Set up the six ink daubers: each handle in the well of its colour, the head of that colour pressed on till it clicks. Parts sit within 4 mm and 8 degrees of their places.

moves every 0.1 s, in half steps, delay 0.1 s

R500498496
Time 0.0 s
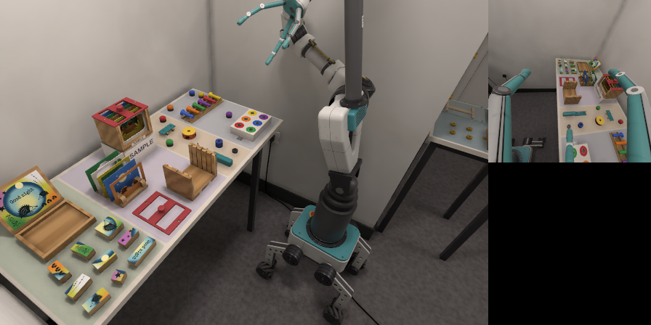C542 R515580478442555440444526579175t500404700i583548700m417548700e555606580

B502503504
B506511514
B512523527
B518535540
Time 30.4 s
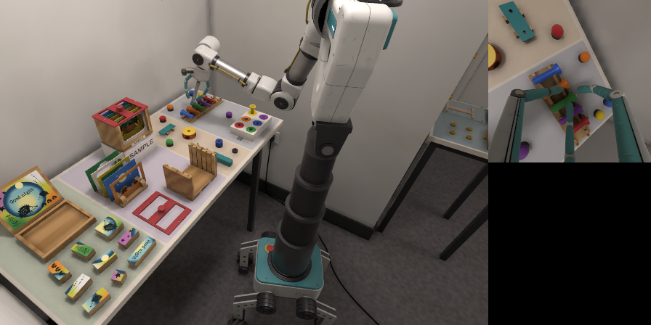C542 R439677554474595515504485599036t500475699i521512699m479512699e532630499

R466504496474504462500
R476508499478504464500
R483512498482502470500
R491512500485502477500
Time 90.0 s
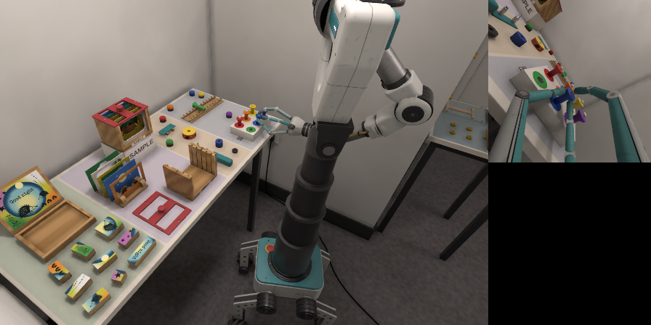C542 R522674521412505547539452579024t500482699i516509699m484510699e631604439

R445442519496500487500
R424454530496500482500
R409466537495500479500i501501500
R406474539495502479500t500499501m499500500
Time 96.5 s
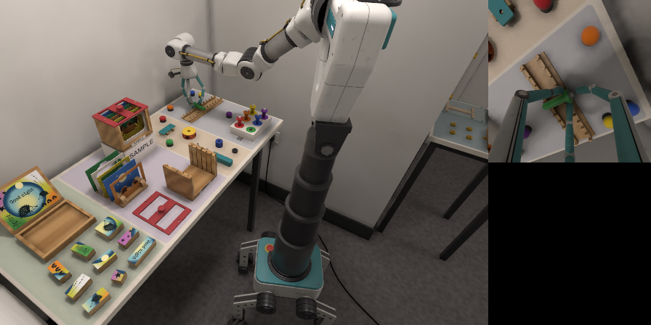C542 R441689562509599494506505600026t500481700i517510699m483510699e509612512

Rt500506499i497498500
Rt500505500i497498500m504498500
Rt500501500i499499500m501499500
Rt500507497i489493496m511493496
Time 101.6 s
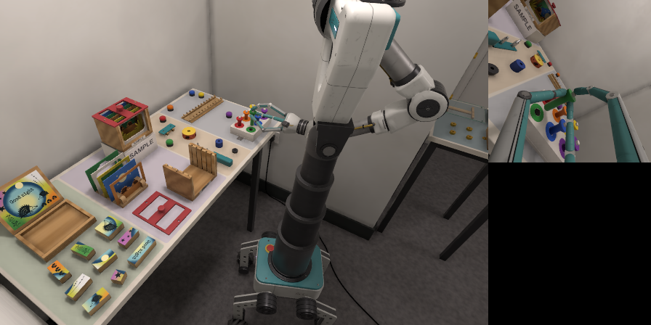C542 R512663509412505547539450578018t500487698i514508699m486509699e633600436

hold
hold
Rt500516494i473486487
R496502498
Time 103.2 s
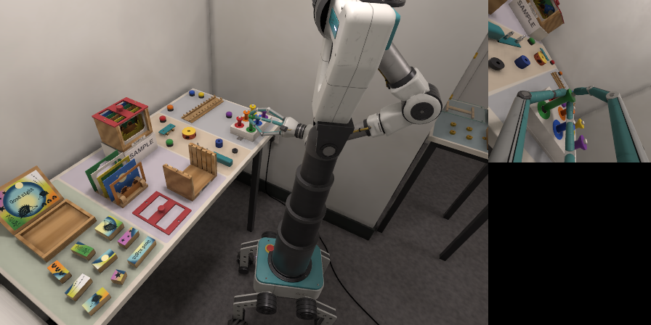C542 R511669509412505547538450577018t500487698i514508698m486508699e631604437

R499512497
R499512497
R498512499
R498514499
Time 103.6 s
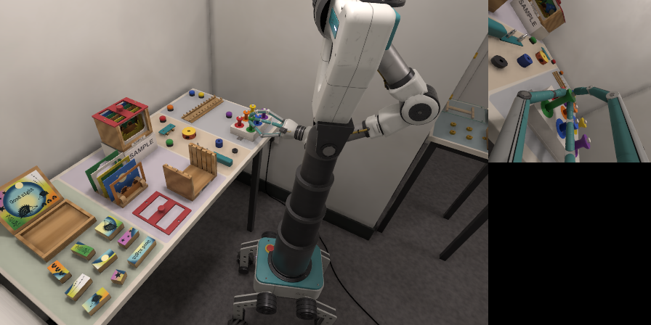C542 R511671509412505547538450577018t500487698i514508699m487509699e630605438

R498514499
R498514499
R496512498
R497512496
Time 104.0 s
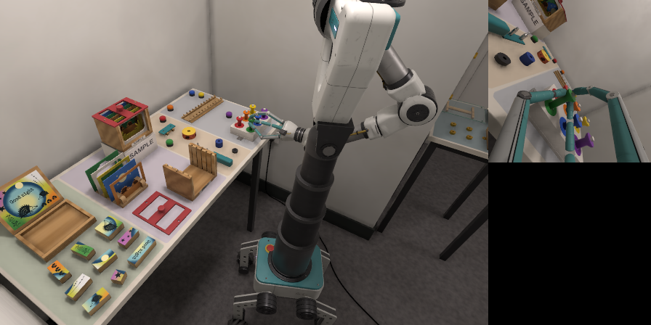C542 R511674509412505547538450577018t500487698i514508699m487509699e629607439

R499512497
R499512497t501516495i473487488m524486489
R498512499
R496510498
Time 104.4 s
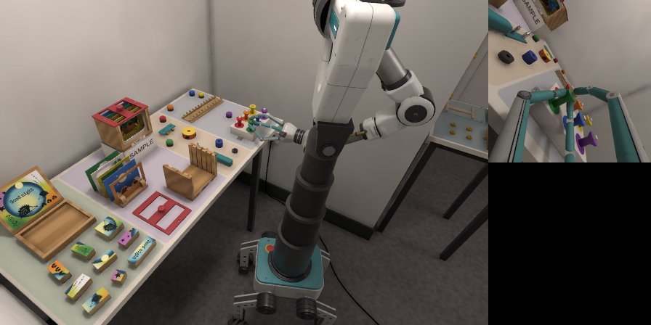C542 R511676509412505547538450577018t500487698i514508699m486509699e628608440

hold
hold
hold
R499500497i475487489m523487490
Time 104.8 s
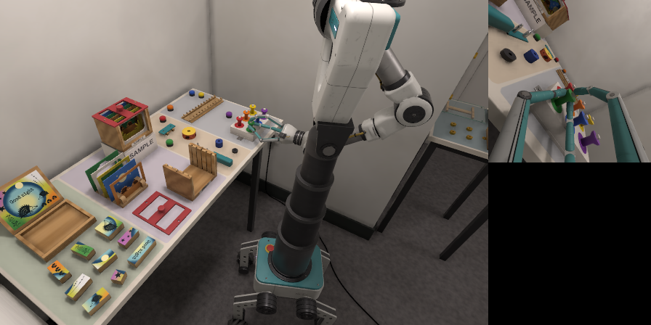C542 R511677509412505547538450577018t500487698i514508699m486509699e628608440

Rt500507498i488494496m511494496
R502500496t500499500i500500501m500500501
R502498496i501500500m499500500
R505496494t500498500i501501500m499500500
R515482488t500498500i501501499m499501499
R523466485t500497500i502502500m498501500
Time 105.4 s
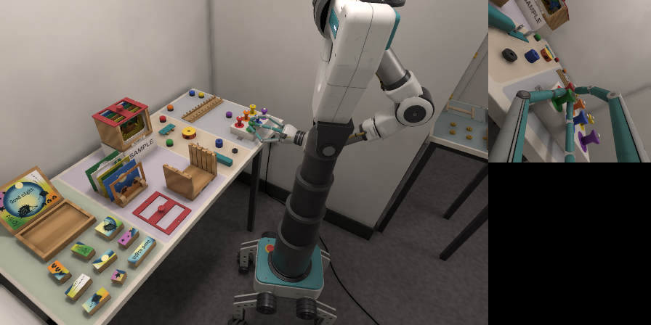C542 R512677508412505547538450577023t500484699i516510699m484510699e629607440

R512444499500498496500t500490500i507504500m492504500
R488428523499496493500
R454428555499492488500
R428436578497488487500t500498501i502501500
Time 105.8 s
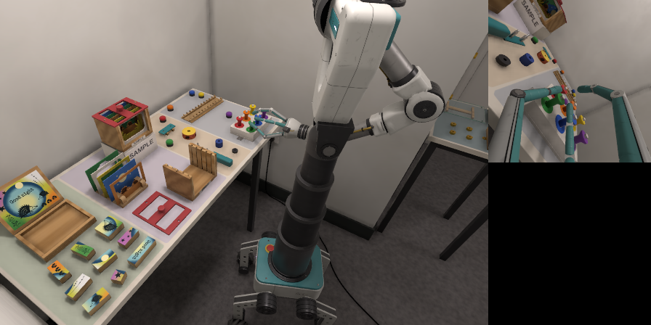C542 R512667510411508545535449578040t500474699i523514699m477514699e633602439

R413446590498486486500
R408454596497486485500
R405462597497490485500
R406470600495492484500
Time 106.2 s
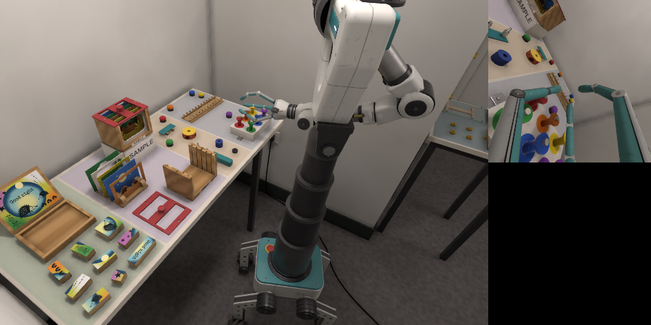C542 R497660525409516538525448581042t500473700i523514699m476514699e631608451

R407480603493496483500
R408486605491500482500
R409496606491504482500
R411504607489510481500
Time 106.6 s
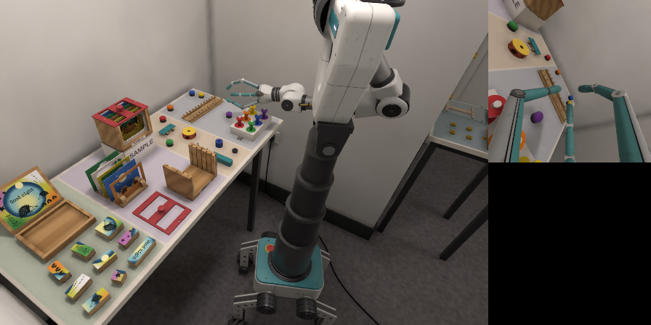C542 R483659542410526536519449584042t500473700i523514699m476514699e621619466

R414514606489514478500
R417522606487518477500e378570563
R418528606485520477500e371562562
R421534606484522478500e363554560
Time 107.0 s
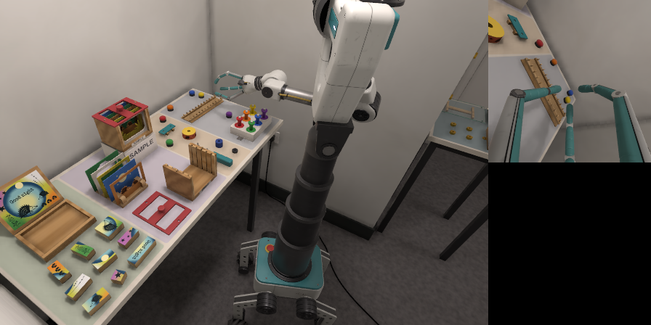C542 R469663560417538540520453586042t500473700i523514699m476514699e602630475

R423538607484522478500e354546557
R425544603485524477500e349536557
R428548596483522476500e354524557
R434550585485522477500e361512557
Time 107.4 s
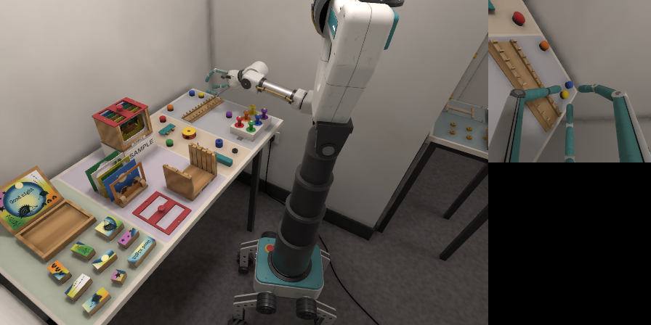C542 R457671577428552546525458587042t500473700i523514699m476514699e579637484

R445548568486518479500e381504549
R456544554489514483500e402498542
R471538535491510486500
R481528519494506490500
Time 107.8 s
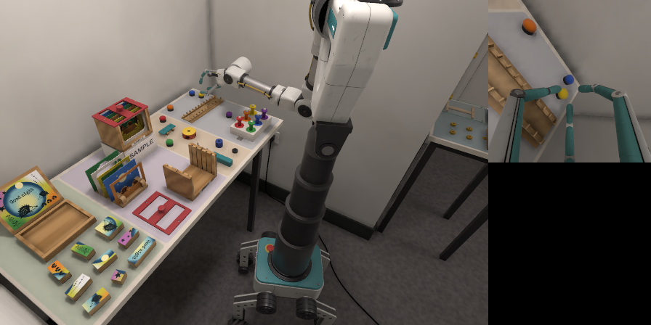C542 R450680588438562548528461588042t500473700i523514699m476514699e562637491

R491518509
R496508503497502496500
hold
hold
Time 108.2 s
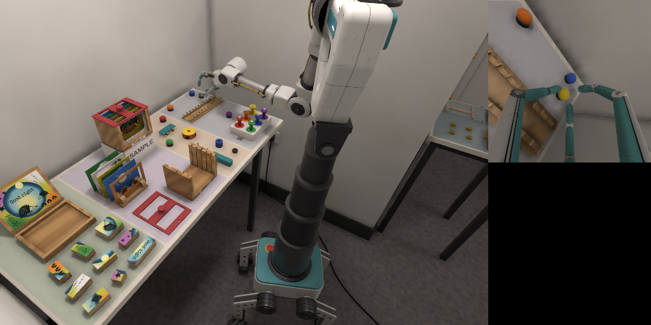C542 R448683589440565547529462588042t500473700i523514699m476514699e558637492

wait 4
R504496497
R506496496
hold
hold
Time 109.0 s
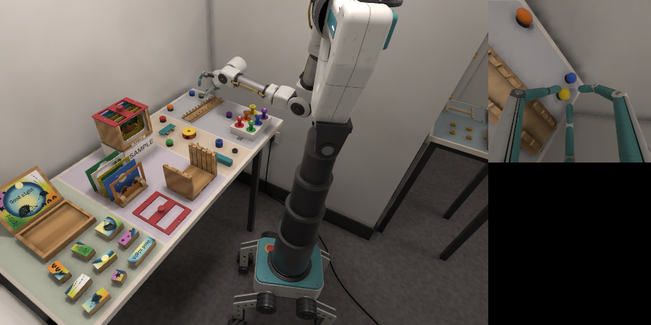C542 R449683589441565547529462588042t500473700i523514699m476514699e559637492

hold
R498508504501500498500
R493520510
R489528512
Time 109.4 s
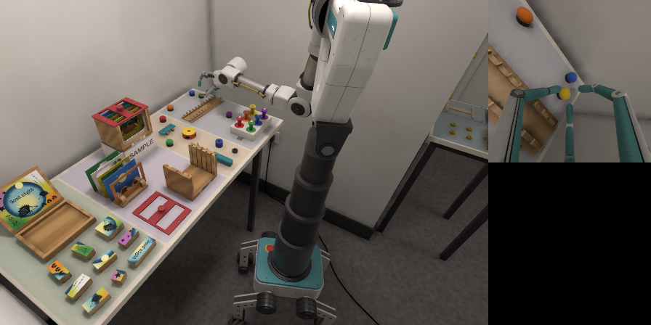C542 R449684590441565547528462588042t500473700i523514699m476514699e558637492

R490530511
R492522507
R495516504
hold
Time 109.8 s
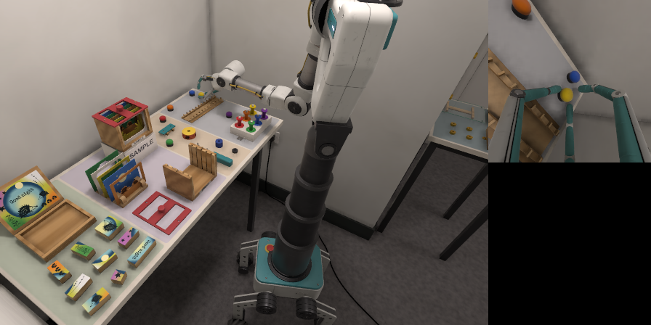C542 R447689592441566547528462588042t500473700i523514699m476514699e555637493

hold
R501498498
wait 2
Rt500506500i496497500m504498500
hold
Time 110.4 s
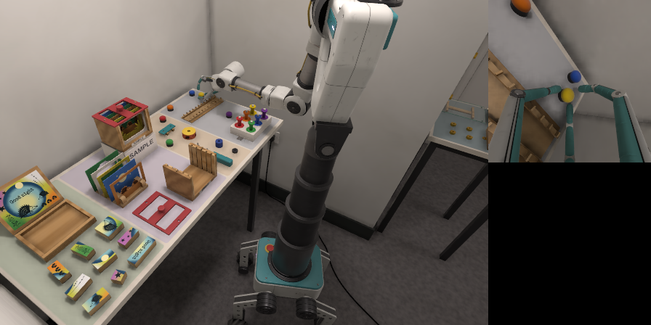C542 R447690592441566547528462588041t500473700i523514699m476514699e555637493

Rt500506500m504498500
Rt500506500i496498500m504498500
Rt500506500i496498500m504497500
Rt500500499m499499500
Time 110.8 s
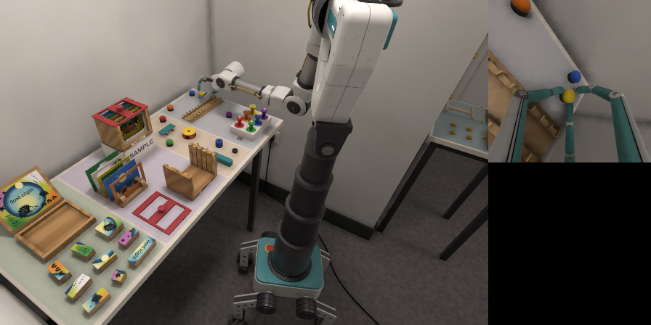C542 R447690592441566547528462588030t500481700i518510699m480513700e555637493

Rt500499499i496498500
Ri496498500
hold
Ri496498500
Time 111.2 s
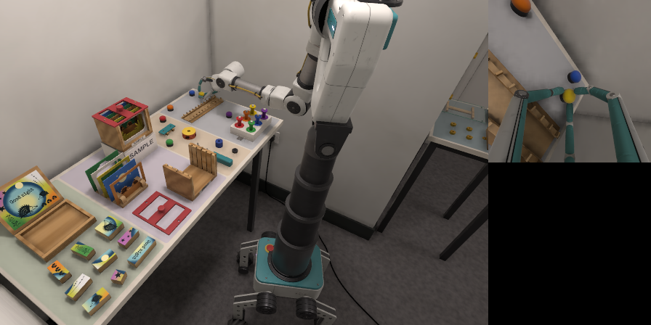C542 R447690592441566547528462588028t500480699i514508699m479512700e555637493

Rt500504499i495497498m506496498
Rt500511497i488493495m514492495
Rt500513496i486492494m517490494
Rt500514495i484491493m518489494
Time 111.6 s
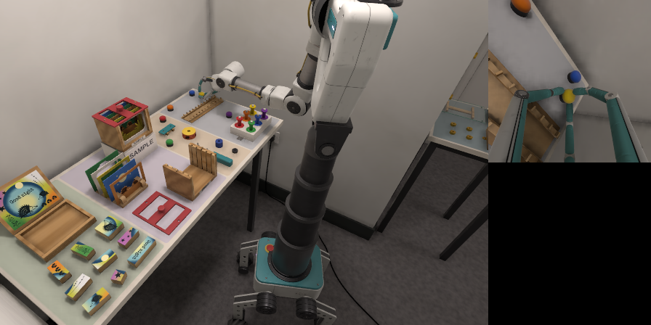C542 R447690592441566547528462588024t500481699i512507699m480512699e555637493

R503484495
R506462492501500498500
R512438481503502490500m517488494
R522420466507504481500
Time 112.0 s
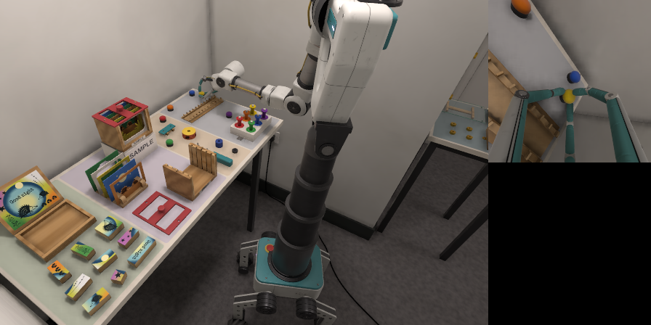C542 R447687591442566548528462588023t500483698i511507698m481512699e556637492

R532416451510508471500
R540422440514510464500e499508470
R544434432516512461500t500514496i482489493m520486493e494508468
R545446429517512459500t500516494i480488491m522485491e492506467
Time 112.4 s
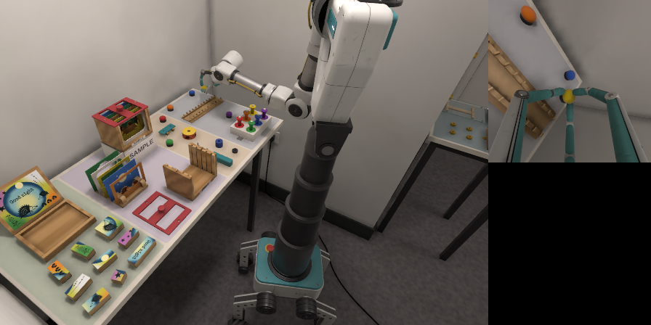C542 R452676586452570552525454585023t500482698i511507698m481512699e556638489

R553454424518514460500t500518494i477486490m525483490e493508461
R564458418518516460500i478487490e500508455
R579462412515516467500e521510446
R593464411511516479500e544510437
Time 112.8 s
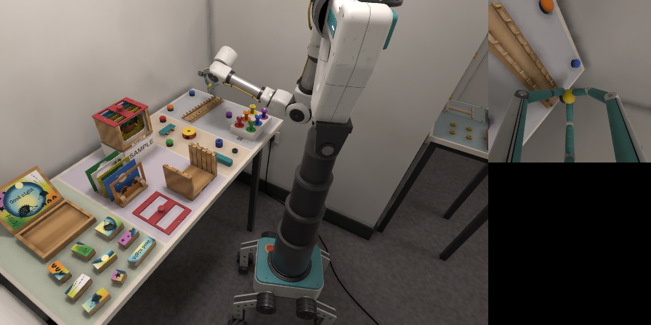C542 R461669575472573562519441578022t500483698i510507698m481511699e555639482

R605470414505514496500e572508429
R614474419499512511500e598502418
R620478424495512522500e619492408
R623482431492510534500e636478401
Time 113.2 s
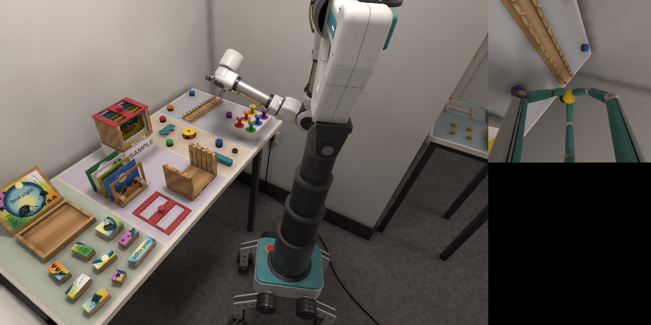C542 R480664560481572567523437574022t500483698i510507698m481511699e571640467

R622486437491508540500t500512497i486491494m517487494e647464393
R620490442491508545500e651448389
R612494448491508543500e650432404
R598502454492508538500t500513496i486492494m517488494e653420435
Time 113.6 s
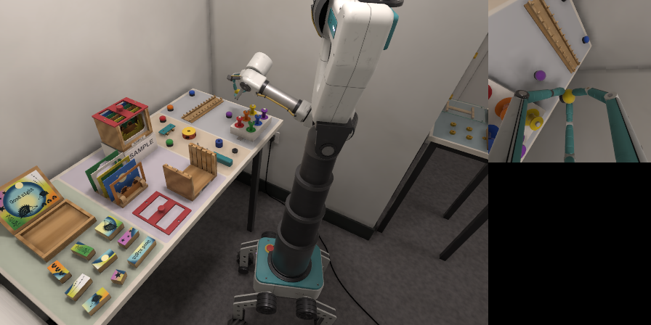C542 R499662549468570564539448576023t500482699i511506698m480511699e595633449

R581508461492506532500e643418468
R563516469493504526500e614428480
R543520477495502518500e574446479
R525522486498500513500e538468479
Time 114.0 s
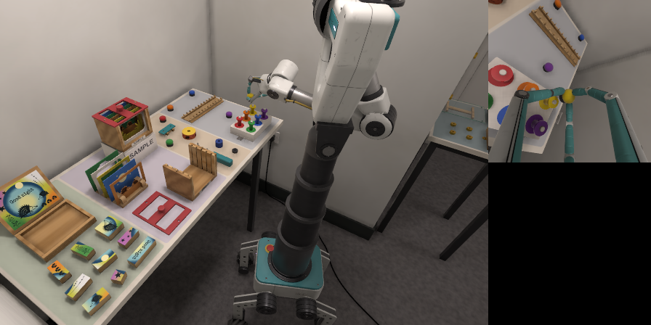C542 R511663543458566562550460577023t500482699i511506698m480511699e614621443

R514520491499500506500e516484486
R505514494e505494494
R502508496
hold
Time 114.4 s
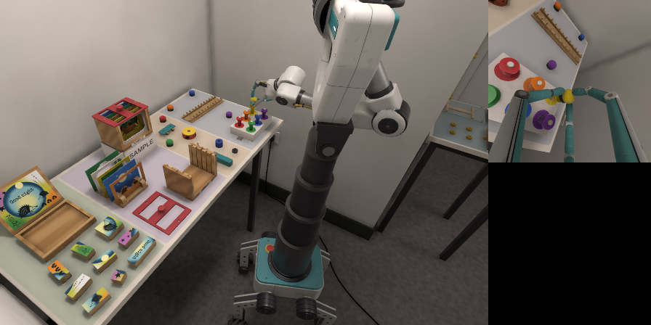C542 R514666542456565562552462577023t500482699i511506698m480511699e616619441

hold
hold
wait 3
R496498500
hold
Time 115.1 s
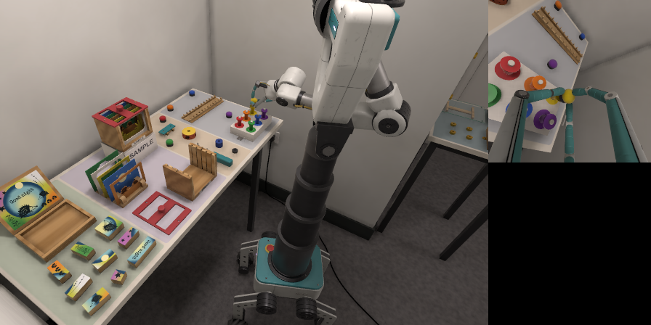C542 R514667542456565562552462577023t500482699i511506698m480511699e616619441

hold
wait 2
R496500498
R494504499501500498500
R492508498
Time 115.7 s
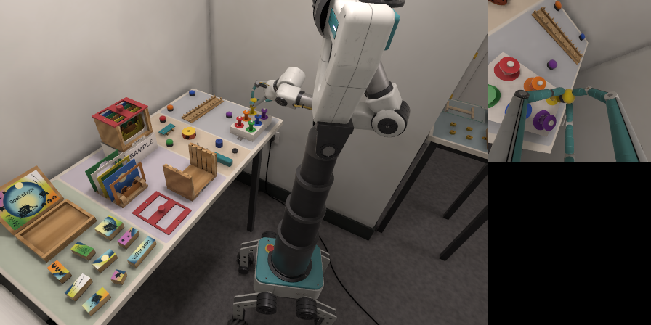C542 R513667542456565562552462577023t500482699i511506698m480511699e616620441

R494508499499500497500
R496508498t499514496i487491494
R498506499
R498506499
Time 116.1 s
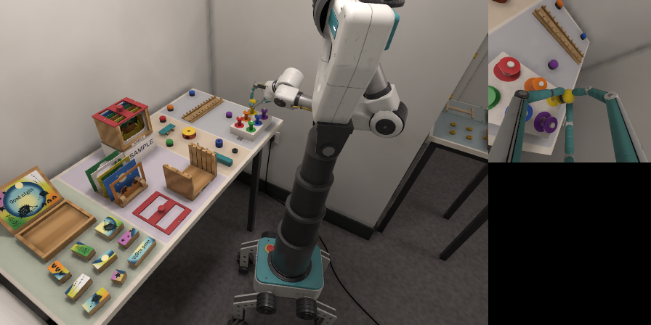C542 R512669542457566561551462577023t500482699i511506698m480511699e615621442

R499506497
R499508497
R499512497t499514495i485490493m518487493
R499514497t499516494i481489492m519485492
